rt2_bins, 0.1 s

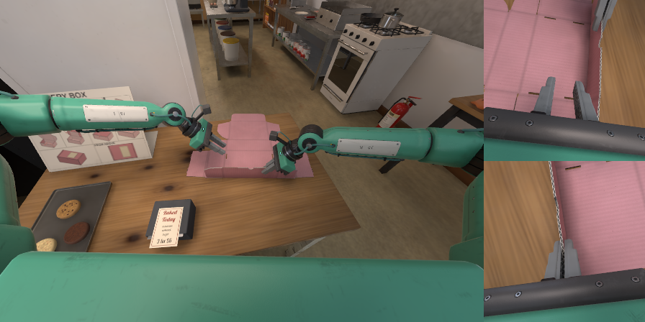R 496 -83 60, 1 57 -82, 100 1 1, 3. L 559 87 115, 1 -69 -73, -100 0 -2, 27. Base. Camera 130 1 574, 62 1 -78, 2 -100 0

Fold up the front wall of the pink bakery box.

0 128 128 128 128 128 128 255 112 137 126 117 128 128 209 128 128 128
